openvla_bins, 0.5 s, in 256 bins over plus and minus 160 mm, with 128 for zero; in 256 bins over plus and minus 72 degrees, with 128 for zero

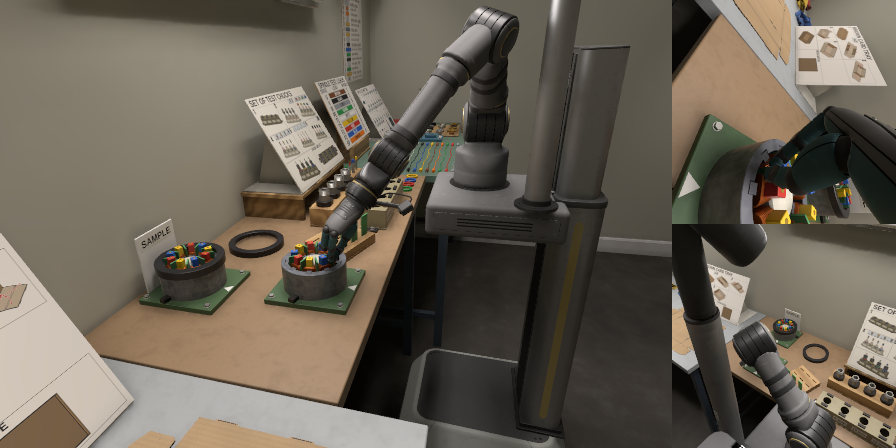R -8 63 805, -23 84 50, -69 22 -69, 0, tips 13 31 104, 14 42 105, 6 37 53. Base. Camera 1274, -5 -92 -38

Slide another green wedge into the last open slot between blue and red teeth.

132 126 123 128 128 128 0 127 119 130 127 136 130 128 128 128 128 128 128
